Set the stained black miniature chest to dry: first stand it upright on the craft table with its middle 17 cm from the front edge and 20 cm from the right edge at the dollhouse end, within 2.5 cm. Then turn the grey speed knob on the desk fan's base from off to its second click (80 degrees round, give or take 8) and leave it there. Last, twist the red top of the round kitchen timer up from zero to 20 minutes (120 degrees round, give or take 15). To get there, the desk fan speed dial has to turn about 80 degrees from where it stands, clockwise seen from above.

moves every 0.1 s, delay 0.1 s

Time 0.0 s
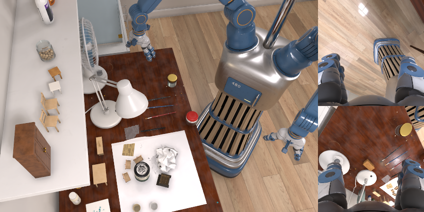C557 R480756502500600500583500445114t500428616i515570617m485570617e535650521 L636768379500600500417500555115t500572616i515429617m485429617e657648414

hold
R504501496501503500500i500499500m500499500
R510503489502508499500
R519506477503514497500t500502501
R529509467505521495500t500505502i500497501m500497501
R535510460505526494500t500502500i500498500m500498500
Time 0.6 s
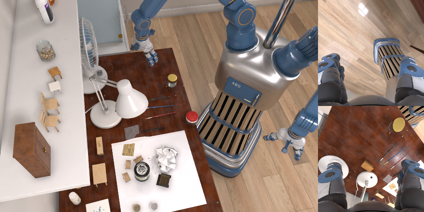C557 R488758493505600504570500428114t500430616i515569618m485569618e536650515 L636768379500600500417500555115t500572616i515429617m485429617e656648414

R537511458505529494500t500504501i500498501m500498501
R538511457505530493500t500506503i500494502m500494502
R538512456504530492500t500500499i500499499m500499499
R538512456503529492500t500501498i500498499m500498499
R538511457501529491500i500499498m500499498
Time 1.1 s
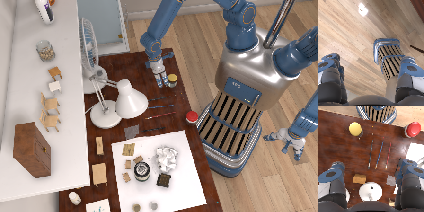C557 R508765468521598505521501402108t500434617i515564618m485564618e536654498 L636768379500600500417500555115t500572616i515429617m485429617e656648414

R538511457500530491500t500502498i500497499m500497499
R538512457499530491500t500503499i500496499m500496499
R535512456498529491500t500505500i500495500m500495500
R529513455498529491500t500505500i500495500m500495500
R518514452497529492500t500505500i500495500m500495500
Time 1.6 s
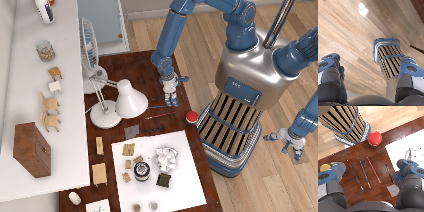C557 R527772443536592487465501406097t500439616i515559617m485559617e535660488 L636768379500600500417500555115t500572616i515429617m485429617e656648414

R506516449495529493500t500503501i500497501m500497501
R496517447494529493500t500509501i500492501m500492501
R490518446494529494500t500503500i500497500m500497500
R488518445493529495500t500503499i500497499m500497499
R488518445492529496500
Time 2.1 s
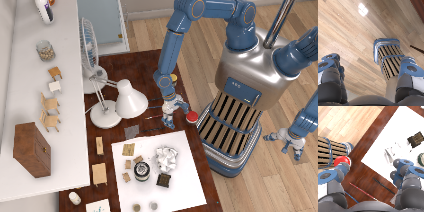C557 R525782414533585459421501438085t500445616i515553618m485553618e531675479 L636768379500600500417500555115t500572616i515429617m485429617e656648414

R488518446492529496500t500508500i500494500m500494500
R488518445491529497500t500502500i500497500m500497500
R488518445491529498500t500502500i500498500m500498500
R488518445491529499500t500506500i500494500m500494500
R488518446491529501500t500503500i500497500m500497500
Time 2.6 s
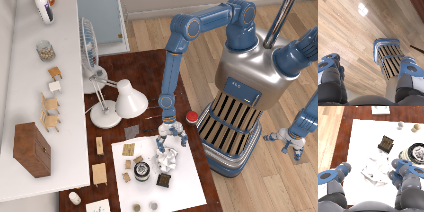C557 R519792383509576436401501488076t500450616i515549617m485549617e529695470 L636768379500600500417500555115t500572616i515429617m485429617e656648414

R488517449491528501500t500504500i500496500m500496500
R489513459493523502500t500509499i500492499m500492499
R491509471495516502500t500503500i500498500m500498500
R494504483496510502500t500508499i500494500m500494500e504526497
Rt500497500i500502500m500502500e499514501
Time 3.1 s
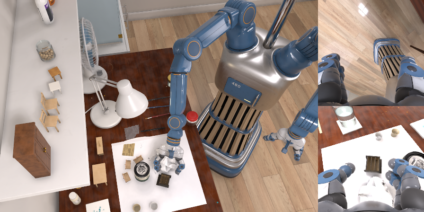C557 R515799364483569429403501524063t500457616i515543617m485543617e533715464 L636768379500600500417500555115t500572616i515429617m485429617e656648414

R496500500i500502500m500502500 L500499501
R499499500500500500500
R499499500
hold
hold
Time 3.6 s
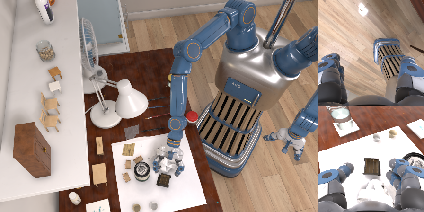C557 R514799364482568429403500525067t500454616i515544617m485544617e533716464 L636768379500600500417500555115t500572616i515429617m485429617e657648415

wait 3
R500499501
hold
hold
R500500500
R500503499
R500508498t500501500i500499500m500499500
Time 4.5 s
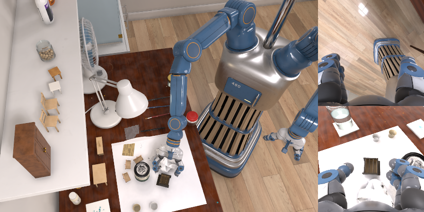C557 R514799364482568429403500525067t500454616i515544617m485544617e533716463 L636768379500600500417500555115t500572616i515429617m485429617e657648415

R498513496t500503500i500498500m500498500
R496517494t500502500
R497519494t500502500i500498500m500498500
R498518494i500499500m500499500
R498515496
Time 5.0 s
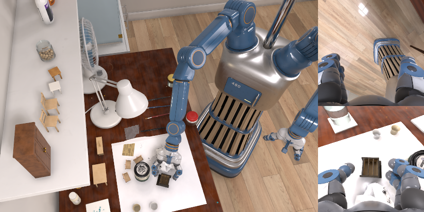C557 R513808361482568429403500525064t500456616i515543617m485543617e541724457 L636768379500600500417500555115t500572616i515429617m485429617e657648415

R499510496
R499506497
R500504498
hold
hold
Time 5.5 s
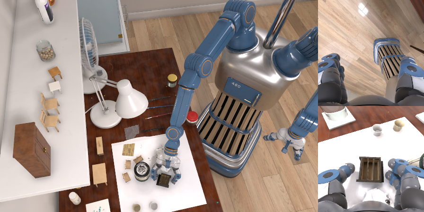C557 R512812359482568429403500525063t500456616i515542617m485542617e546728454 L636768379500600500417500555115t500572616i515429617m485429617e657648415

hold
R500500501t500503500i500497500m500497500
Rt500508500i500492500m500492500
R500500500500499500500t500512500i500488500m500488500
Rt500512500i500488500m500488500
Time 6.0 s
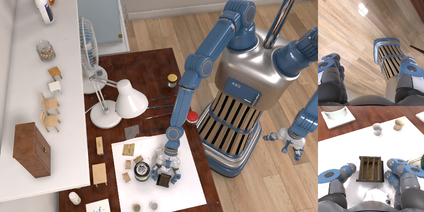C557 R512813359482568429403500525052t500462616i515537617m485537617e547728454 L636768379500600500417500555115t500572616i515429617m485429617e657648415

Rt500501500i500499500m500499500
Rt500502499i500498499m500498499
Rt500504498i500498499m500495498
Rt500507498i500496499
R500498501i500496499m500494498
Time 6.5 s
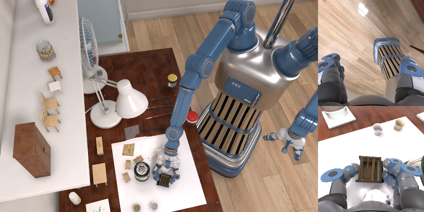C557 R512813359482568429403500524041t500468615i515530616m484534617e547728454 L636768379500600500417500555115t500572616i515429617m485429617e657648415

R500494502m501493499
R500488502i500497499m501492498
R501481503t500504499i500497500m501494499
R501476503t500505499
R501478503
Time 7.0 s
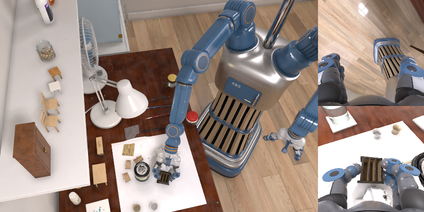C557 R512805360482568429403500525037t500470615i515528616m484531617e540720457 L636768379500600500417500555115t500572616i515429617m485429617e657648415

R501484502500500500500m501494499
R500492501t500505499i500497499
hold
hold
hold
R500493508i500496499m500493498e485498515
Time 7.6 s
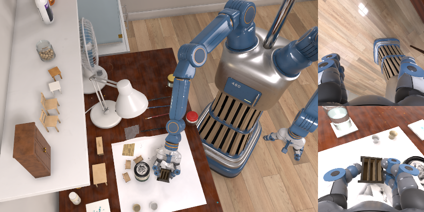C557 R512801361482568429403500525036t500471615i515528617m484532618e538717459 L636768379500600500417500555115t500572616i515429617m485429617e657648415

R498486518
R494479531500499500500
R494477542500497500500
R493482551500495500500
R492491556500493499500
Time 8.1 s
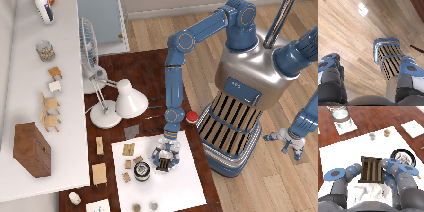C557 R511792376484568429402499522036t500471615i515528617m484531617e521709481 L636768379500600500417500555115t500572616i515429617m485429617e656648414

R492497560500491499500
R493500561500490500500
R493501562500491500500
R492501562500491499500
R492501562500490499500
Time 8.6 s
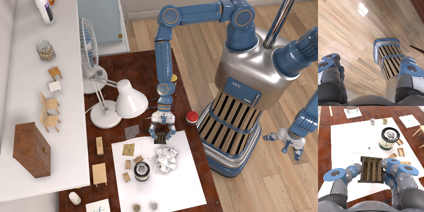C557 R507790409495568427400499506036t500471615i515528617m484531617e512704511 L636768379500600500417500555115t500572616i515429617m485429617e656648414

R493501561500490499500
R493501561500490499500
R492501562500491499500
R492501563501491500500
R492501562501490500500
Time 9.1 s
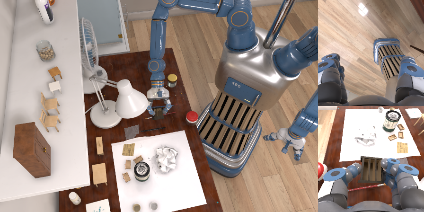C557 R504790442508568427401500489036t500471615i515528617m484531617e514697536 L636768379500600500417500555115t500572616i515429617m485429617e656648414

R493500561500490499500e509488530
R492500562500491499500e510489528
R492501562500491499500e510491525
R492501561500491500500
R492500561500491500500
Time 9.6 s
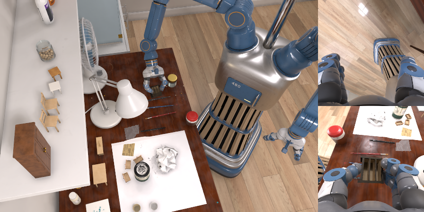C557 R500790476521568430404500471036t500471615i515528617m484531617e520691551 L636768379500600500417500555115t500572616i515429617m485429617e657648415

R492501560500491499500
R493506557500492499500
R494512551500493500500
R495522542500495500500
R496530534
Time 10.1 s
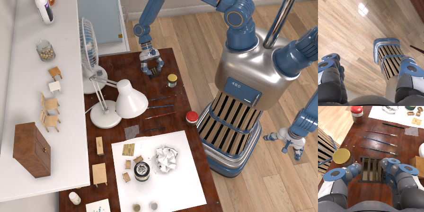C557 R497794507531568434409499458036t500471615i515528617m484531617e524697560 L636768379500600500417500555115t500572616i515429617m485429617e657648415

R497533526
R497531520501500500500
R498525512t500506498i501495498m501493498
R500519505
R500513502
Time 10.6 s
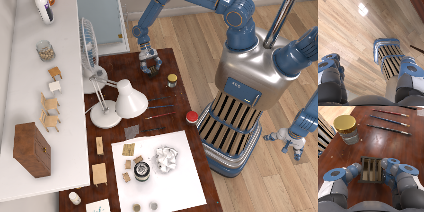C557 R496810518532568434410500456036t500471615i515528617m484531617e523711562 L636768379500600500417500555115t500572616i515429617m485429617e657648415

R500507501
R500503500
hold
hold
Rt500505499i499497499m499495499
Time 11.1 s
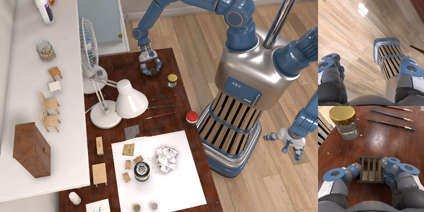C557 R496812518532568434410500456036t500470615i517527616m486531617e523713561 L636768379500600500417500555115t500572616i515429617m485429617e657648415

Rt500502500i500499500m499498500
Rt500499500i500501500m500501500
Ri500502500m500502500
Rt500499499i500503500m499502500
Rt500498499i500504500m499503500
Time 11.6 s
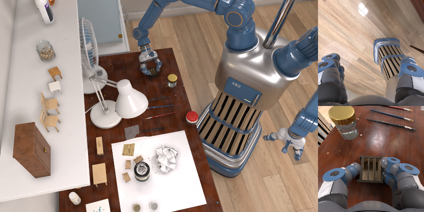C557 R496813518532568434410500457039t500468616i517528616m487532617e523713561 L636768379500600500417500555115t500572616i515429617m485429617e657648415

Rt500494499i499506500m499506500
Rt500493500i499506501m498507500
Rt500495501i499505501m498507501
Rt500498501
Rt500498500i499503500m498505500
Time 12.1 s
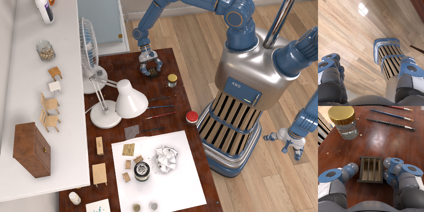C557 R496813518532568434410500457051t500462616i516535617m485538617e523713561 L636768379500600500417500555115t500572616i515429617m485429617e657648415

R500498500t500499500i499503500m499500500
R500495500t500497500i499504500m500500499
R500491501t500497500i500504500
R500488501t500497500i500504500m500501500
R500486500t500496500i500505500m500503500
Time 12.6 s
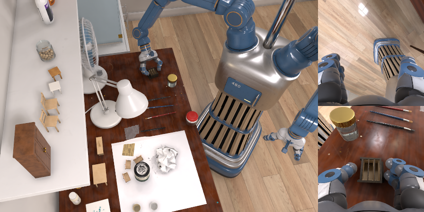C557 R496810518532568434410500457057t500459616i515539617m485540617e523709562 L636768379500600500417500555115t500572616i515429617m485429617e657648415

R500486499500497500500t500497500i500503500
R499488499500490500500t500496500i500504500m500504500
R497490498500481500500
R495492497501471501500t500497500i500503500m500503500 L500500500
R495494496501463501500
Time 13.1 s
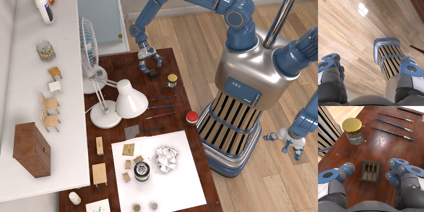C557 R495804518544569443421500439066t500455616i515543617m485543617e520708554 L636768379500600500417500555115t500572616i515429617m485429617e657648415

R495495495501459501500i500502500m500502500
R494496495501457501500t500498500
R494496495501456501500t500499500
R495495495501457501500t500499500i500501500m500501500
R496495495500458501500
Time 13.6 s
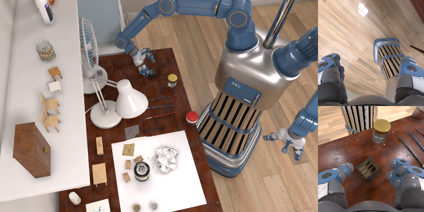C557 R492801515570571491488500401070t500453616i515545617m485545617e513714531 L636768379500600500417500555115t500572616i515429617m485429617e657648415

R496496496500461501500
R496497497500470501500
R497497498500480501500
R499499500500489501500
hold
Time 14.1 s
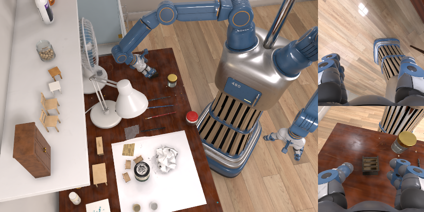C557 R490799514563572529542500409070t500453616i515546617m485546617e512711520 L636768379500600500417500555115t500572616i515429617m485429617e657648415

R501500500
hold
hold
R502503501
R503508501t500501500i500499500m500499500
R505513502500499500500e500509502
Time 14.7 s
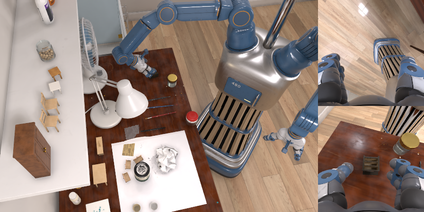C557 R490800514562572530544500410070t500453616i515546617m485546617e512712520 L636768379500600500417500555115t500572616i515429617m485429617e657648414

R507517503e500511503
R507519503500499500500e501512501
R506518503e501513500
R505515502
R504512501
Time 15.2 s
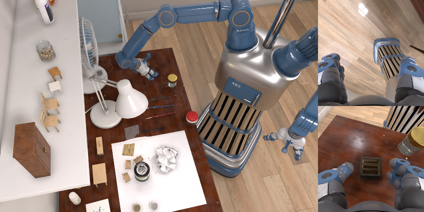C557 R494809515562572531545500411069t500453616i515545617m485545617e512718520 L636768379500600500417500555115t500572616i515429617m485429617e657648414

R502508502
R501505501
R501502501
hold
hold
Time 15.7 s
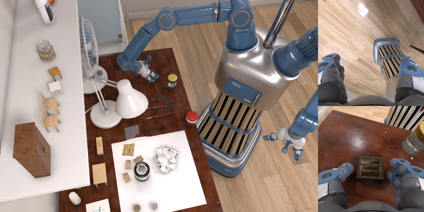C557 R495813515562572531545500411069t500453616i515545617m485545617e513720520 L636768379500600500417500555115t500572616i515429617m485429617e657648414

Rt500503500i500497500m500497500
Rt500509500i500491500m500491500
Rt500512500i500488500m500488500
Rt500512500i500488500m500488500
Rt500502500i500498500m500498500
Rt500501500i500499500m501500500
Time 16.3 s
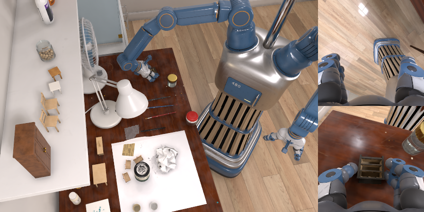C557 R495813515562572531545500411048t500464616i515534617m485535617e513720520 L636768379500600500417500555115t500572616i515429617m485429617e657648414

Rt500501500m500499500
Rt500505499i500497499m500496499
Rt500507498i500494499m500494499
Rt500508498i500494499m500493499
R500499500m500493498
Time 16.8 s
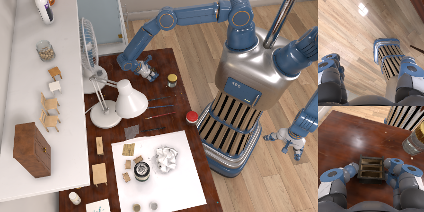C557 R495813515562572531545500411045t500466616i515533617m485535617e513720520 L636768379500600500417500555115t500572616i515429617m485429617e657648414

R500494500
R499488499i499496499m501492498
R498481499
R498476499m502492498
R498478499
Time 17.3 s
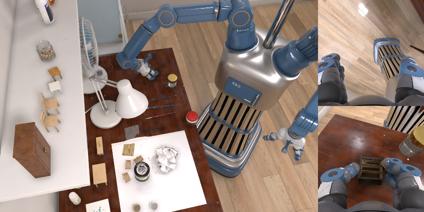C557 R494806515562572531545500411044t500467615i516531617m483535617e512713521 L636768379500600500417500555115t500572616i515429617m485429617e657648414

R498484499
R500492500
hold
R500500500i499497499m503492498
hold
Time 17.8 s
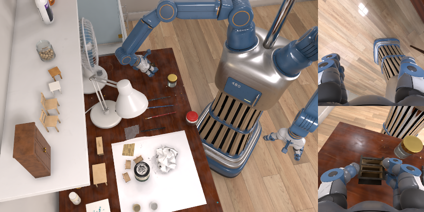C557 R493801515562572531545500411044t500467615i516531617m483535617e512710522 L636768379500600500417500555115t500572616i515429617m485429617e657648414

R500500500500499501500
R501500501497498505500
R501501502494497511500
R502501503489496519500
R503502503484494526500
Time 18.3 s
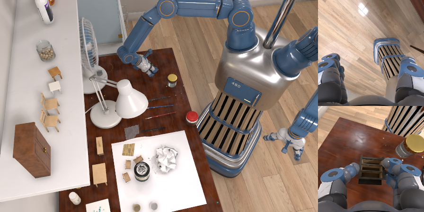C557 R494802515547584527549500413044t500467615i516531617m484535617e513698527 L636768379500600500417500555115t500572616i515429617m485429617e657648414

R504502504482493529500
R505502504481493528500i498497499m504492498e516458528
R504501502485495520500e512473519
R503500500490497512500e507485507
R501501500493498508500
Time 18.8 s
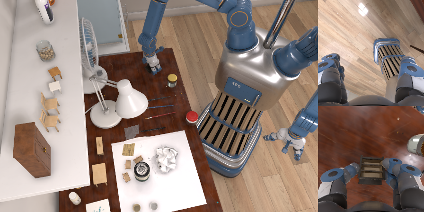C557 R496802517507600506558501418044t500467615i515531617m485535617e519679538 L636768379500600500417500555115t500572616i515429617m485429617e656648414

R501501501493498508500
R501501502494498508500
R502502501494497508500
R503502500494497507500
R504502500493498506500
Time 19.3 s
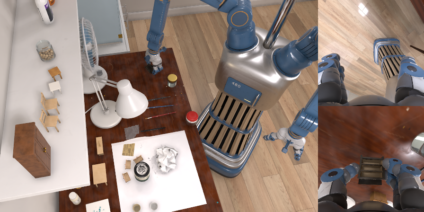C557 R497804517491599494561500421044t500467615i515531617m485535617e520675530 L636768379500600500417500555115t500572616i515429617m485429617e657648415

R502499501493498507500e499499441
R498498502494498509500
R498499503494498509500
R500501503493498508500e497506503
R501501502493498508500
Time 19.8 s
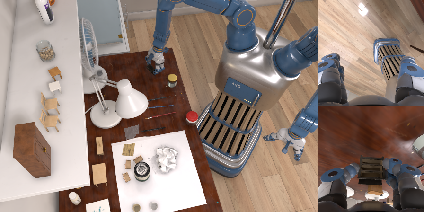C557 R497803518478596481565500424044t500467615i515531617m485535617e518676515 L636768379500600500417500555115t500572616i515429617m485429617e657648415

R501501502493498508500
R502503502488496513500
R504505503482495518500e489532529
R503507504483496518500e489536530
R502510503487497513500
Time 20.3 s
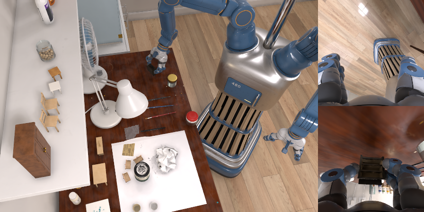C557 R498805519458581459569500428044t500467615i515531617m485535617e514689524 L636768379500600500417500555115t500572616i515429617m485429617e656648414

R501512501492498508500
R501513500495499504500
R501511501497500502500
R501508501498500502500
hold
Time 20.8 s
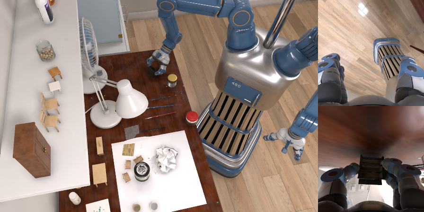C557 R499812520450570449571500430044t500467615i515531617m485535617e513700529 L636768379500600500417500555115t500572616i515429617m485429617e656648414

R500501500
hold
hold
Rt500504499i499498500m502495499
Rt500501500i500499500m500499500
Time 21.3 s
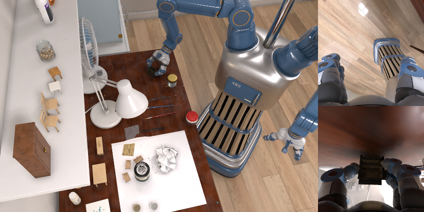C557 R499812520449569449571500430044t500467615i515531617m485535617e513700529 L636768379500600500417500555115t500572616i515429617m485429617e656648414

Rt500499500i500501500m500501500
Rt500498500i500502500m500501500
Rt500498500i500503500m501502500
Rt500497500i500504500m501502500
Rt500495500i500506500m500505500
